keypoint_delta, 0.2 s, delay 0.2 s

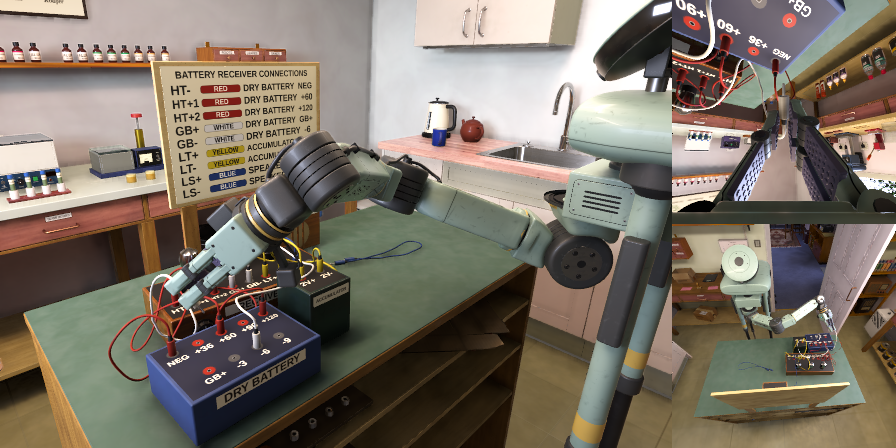R -193 282 520, -72 68 16, -22 0 -98, 10. Base. Camera 482, 0 35 94, 100 -1 0

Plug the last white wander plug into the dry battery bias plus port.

R495572488505503505504503514 B500500500
